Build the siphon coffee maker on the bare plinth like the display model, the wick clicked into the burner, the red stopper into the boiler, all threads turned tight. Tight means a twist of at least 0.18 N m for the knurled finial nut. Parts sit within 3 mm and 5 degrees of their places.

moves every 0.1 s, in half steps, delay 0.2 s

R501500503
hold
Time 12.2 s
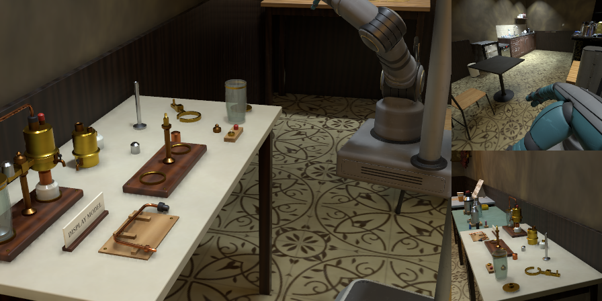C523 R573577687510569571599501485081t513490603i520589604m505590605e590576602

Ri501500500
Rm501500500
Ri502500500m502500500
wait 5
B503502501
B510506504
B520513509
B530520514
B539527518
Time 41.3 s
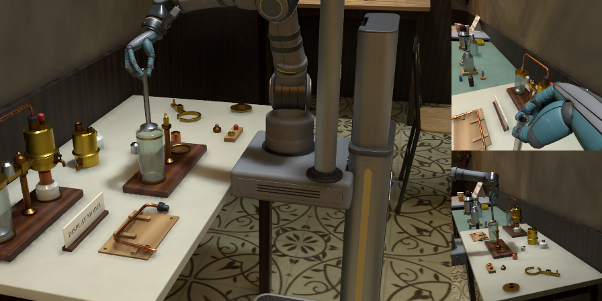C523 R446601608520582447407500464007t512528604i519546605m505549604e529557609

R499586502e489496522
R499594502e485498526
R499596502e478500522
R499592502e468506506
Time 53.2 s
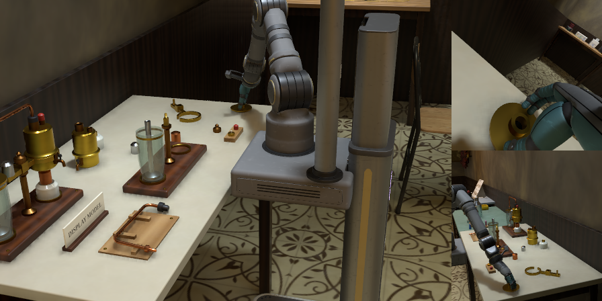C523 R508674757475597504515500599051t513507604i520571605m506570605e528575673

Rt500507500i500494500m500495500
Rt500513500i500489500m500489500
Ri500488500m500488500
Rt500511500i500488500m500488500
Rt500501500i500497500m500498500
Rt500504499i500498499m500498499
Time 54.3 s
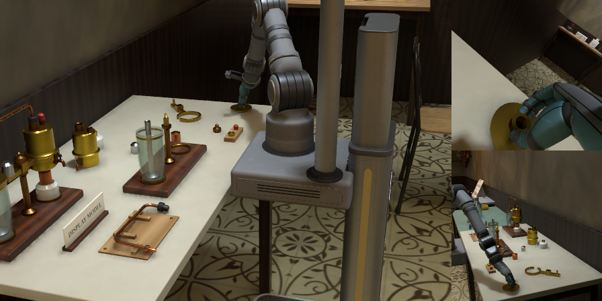C523 R508674757475597504515500599022t513523604i520557605m505557604e528575673

R472436493500486500500
R449420481500478500500
R424410469500472500500t501511497i500492498m500494498
R405412453500468500500t501513497m500493498
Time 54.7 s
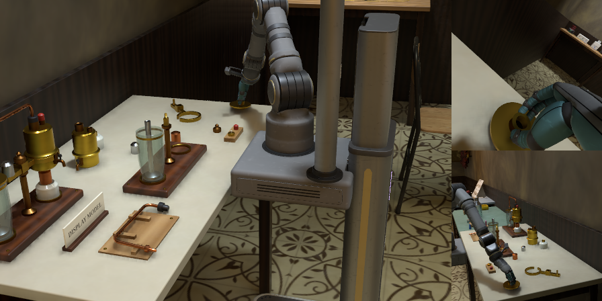C523 R507669757475597503512500599022t513523604i519557605m505557605e529573671

R393416440500466500500t501514496i499491498m500492498
R391426428500466500500t501515496
R391432419500466500500t501516496i498491498
R393438409500466500500m500492497
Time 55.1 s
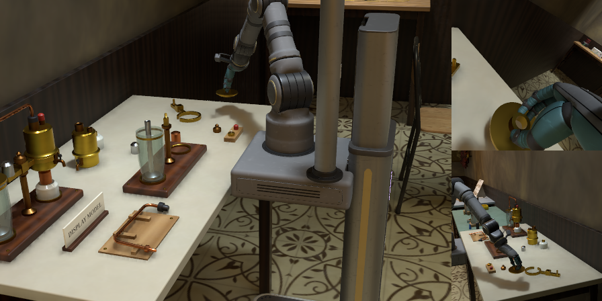C523 R491654749475597498494500600021t513523604i520556605m505556605e526565660

R397442402500464500500
R403448394498464499500
R407452389498466499500
R415454384498466499500
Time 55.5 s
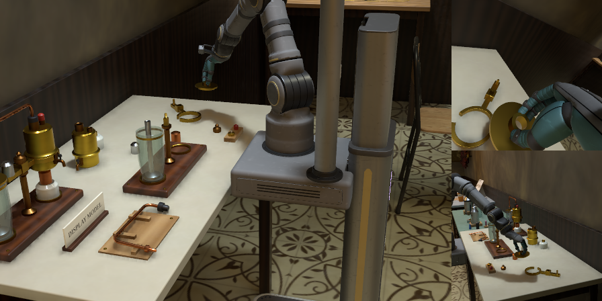C523 R477645737475597495477500597021t512523604i520556605m505556605e526561653

R420458378500468500500
R427460372500468500500
R433462369501468498500
R439464367500468500500
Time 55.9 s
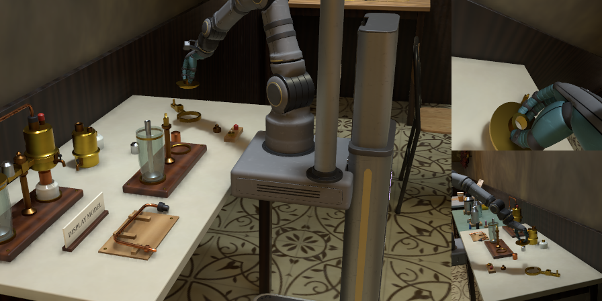C523 R461637716477597489458500591021t512523604i520556605m505556605e527557641

R445466363500468500500
R451470360500468500500
R457472358500468500500
R462474356499470497500
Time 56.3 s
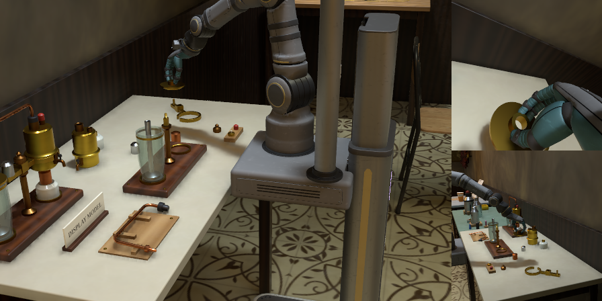C523 R453632697480597487444500583021t512523604i520556605m505556605e531555634

R469476355498470499500
R474476353498470499500
R480478352500470500500
R484480352500470500500
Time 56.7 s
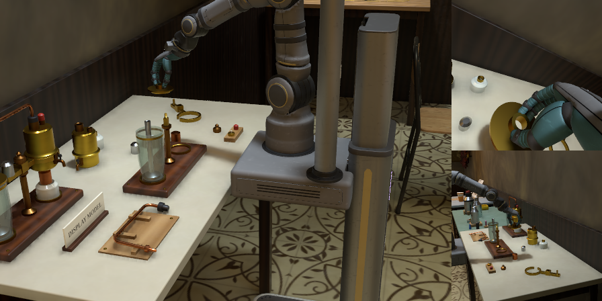C523 R446628671483597483430500571021t512523604i520556605m505556605e538554624

R487482351500472500500
R493484352498472499500
R498486352498472499500e532506467
R503490354498470499500
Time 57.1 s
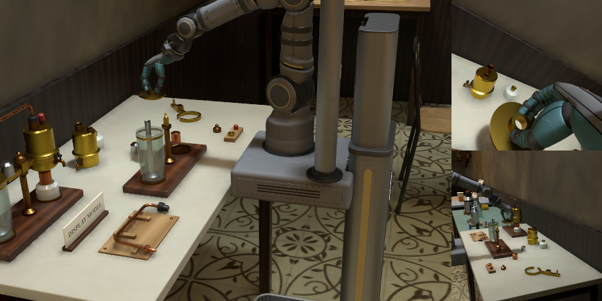C523 R444625647486597481419499559021t512523604i520556605m505556605e544555618

R506492358500470500500
R508496372500472500500
R509500393500476500500
R510504418498480499500
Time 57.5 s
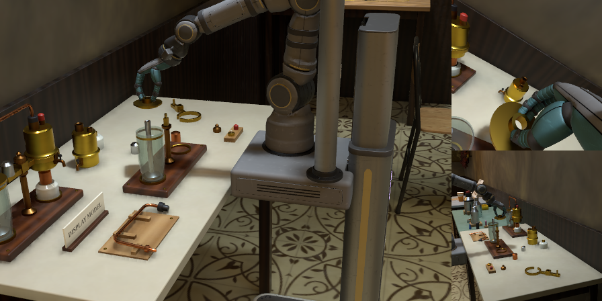C523 R444623627489597479412500547021t512523604i520556605m505556605e548555615

R508508444498482499500
R506506465500486500500
R502504483500490500500
hold
